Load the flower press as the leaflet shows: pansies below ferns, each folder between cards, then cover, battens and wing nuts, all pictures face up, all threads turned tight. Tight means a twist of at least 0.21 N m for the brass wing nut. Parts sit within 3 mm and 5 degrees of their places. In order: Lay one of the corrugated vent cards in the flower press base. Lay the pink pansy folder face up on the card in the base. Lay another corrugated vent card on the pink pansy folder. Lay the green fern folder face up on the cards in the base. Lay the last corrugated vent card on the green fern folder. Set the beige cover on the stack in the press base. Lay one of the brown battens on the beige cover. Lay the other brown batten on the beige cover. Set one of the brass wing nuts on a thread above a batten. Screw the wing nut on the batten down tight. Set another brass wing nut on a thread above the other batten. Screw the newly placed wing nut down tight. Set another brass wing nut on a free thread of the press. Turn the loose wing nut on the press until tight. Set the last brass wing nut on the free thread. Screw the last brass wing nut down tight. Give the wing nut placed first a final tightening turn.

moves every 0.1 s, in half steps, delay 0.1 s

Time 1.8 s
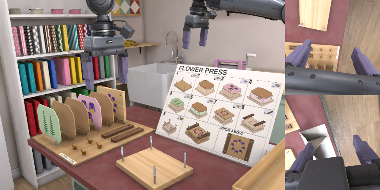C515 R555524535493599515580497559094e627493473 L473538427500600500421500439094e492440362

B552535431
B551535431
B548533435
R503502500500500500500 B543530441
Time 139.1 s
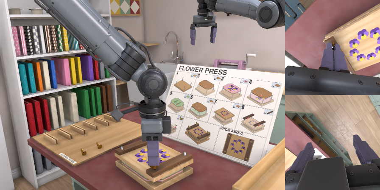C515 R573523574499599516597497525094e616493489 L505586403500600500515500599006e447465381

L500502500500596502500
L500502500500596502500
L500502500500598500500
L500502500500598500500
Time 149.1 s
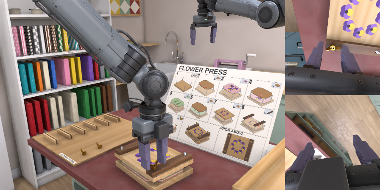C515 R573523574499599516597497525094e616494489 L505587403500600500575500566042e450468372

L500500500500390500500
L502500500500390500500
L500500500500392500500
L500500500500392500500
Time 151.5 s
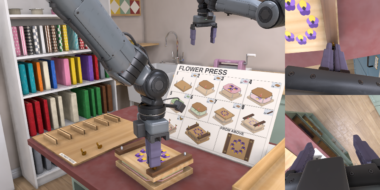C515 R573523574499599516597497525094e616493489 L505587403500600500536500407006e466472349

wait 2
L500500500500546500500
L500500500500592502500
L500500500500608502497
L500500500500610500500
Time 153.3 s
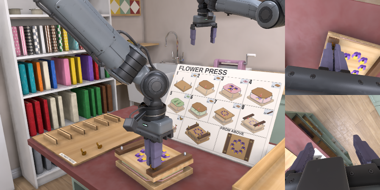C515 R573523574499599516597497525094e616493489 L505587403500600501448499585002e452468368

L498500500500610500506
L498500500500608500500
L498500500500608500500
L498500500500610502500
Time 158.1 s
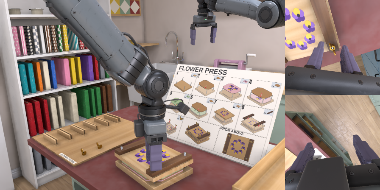C515 R573523574499599516597497525094e616493489 L505587403500600500527500404032e465472350

hold
hold
hold
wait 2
L500500500502546500500
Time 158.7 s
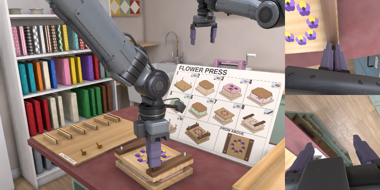C515 R573523574499599516597497525094e616493489 L505587403500600500536500407006e466473349

L500500500500592500500
L500500500500608500497
L500500500500608500500e468490541
L500500500500610502500
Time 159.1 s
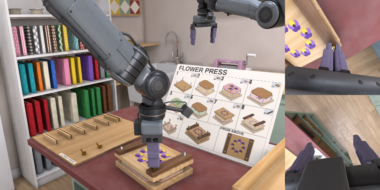C515 R573523574499599516597497525094e616493489 L505587403500600500472500404007e459470357

L500500500500610502500
L500500502500610500506
L500498502500610500500
L500498502500608500500
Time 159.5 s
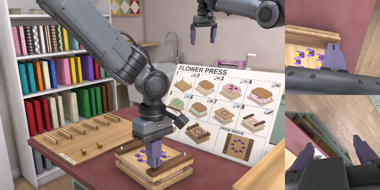C515 R573523574499599516597497525094e616493489 L505587403500600501415500448002e455469361

L500500500500608500500
L500500498498610502500
L500500498498610502497
L500500500500608500500
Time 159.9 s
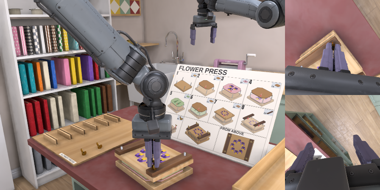C515 R573523574499599516597497525094e616493489 L505587403499600500408499538007e453469366

L500500500500610500500
L500500500500610500500
L500500500500610500505
L500500500500610502500
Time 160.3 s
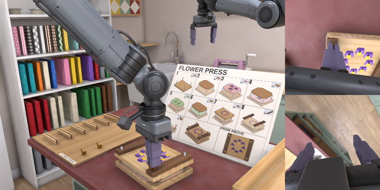C515 R573523574499599516597497525094e616493489 L505587403500600500457500590002e451468369

L500500500500610502500
L500500500500608500500
L500500500500608500500
L498500500500610502500
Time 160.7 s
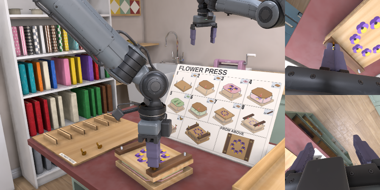C515 R573523574499599516597497525094e616493489 L505587403500600500538500592005e450468371

L498500500500610502500
L500500502500608500500
L500500502500610500500
L500500502500610500500
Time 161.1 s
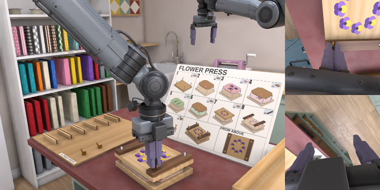C515 R573523574499599516597497525094e616493489 L505588403500600500597500523005e449468374

L500500500500608500500
L500500500500608500500
L500500500500602500537
L500500500500564500500
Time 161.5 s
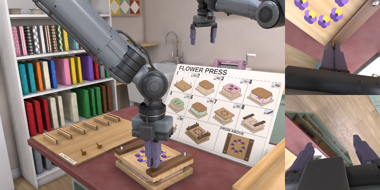C515 R573523574499599516597497525094e616493489 L505588403500600500588500452005e449467375

hold
hold
L500500500500500500500
hold
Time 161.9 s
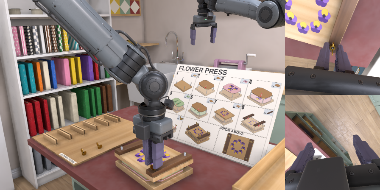C515 R573523574499599516597497525094e616493489 L505588403500600500571500430025e449467376

hold
hold
L500500500500492500500
L500500500500454500500
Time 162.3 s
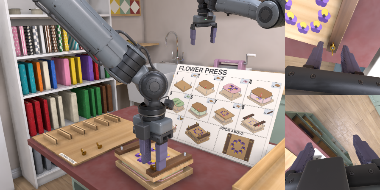C515 R573523574499599516597497525094e616493489 L505588403500600500571500430042e449467376

L500500500500412500500
L500500500500394500500
L500500500500390500500
L500500500500390500500
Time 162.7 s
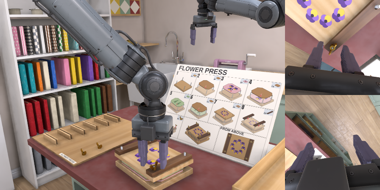C515 R573523574499599516597497525094e616493489 L505588403500600500598500478042e449467374

L500500500500392500500
L500500500502392500500
L500500500502390500500
L500500500500390500500
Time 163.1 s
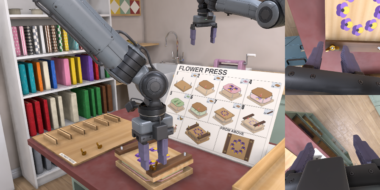C515 R573523574499599516597497525094e616493489 L505588403500600501575500566042e450468372

L500500502500390500500
L500500500500392500500
L500500500500392498500
L500500500500390498500
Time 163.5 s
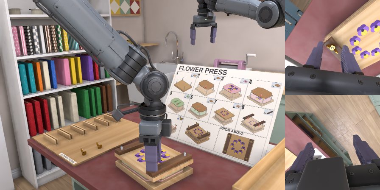C515 R573523574499599516597497525094e616493489 L505588403500600500502500600042e451468370

L500500500500390500500
L500500500500392500500
L500500500500392500500
L500500500500392500500
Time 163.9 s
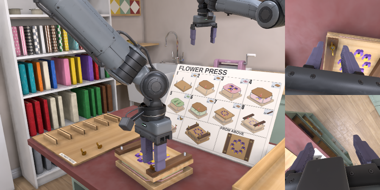C515 R573523574499599516597497525094e616493489 L505588403500600500434499575042e452468368

L502500500500390500500
L500500500500390498500
L500500500500392498500
L500500500500392500500
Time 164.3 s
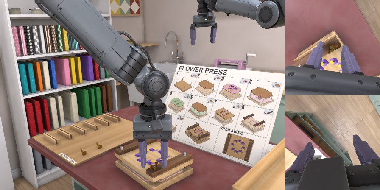C515 R573523574499599516597497525094e616493489 L505588403500600500400500501042e454469364

L500500500500390500500
L500500500500390500500
L500500500500392500500e513504480
L500500500500392500500
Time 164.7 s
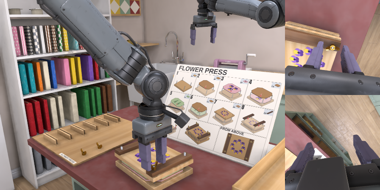C515 R573523574499599516597497525094e616493489 L505588403500600500432500426042e457470359

L498500502500390500466
L500500500500390500500
L500500500500400500500
L500500500500438500500
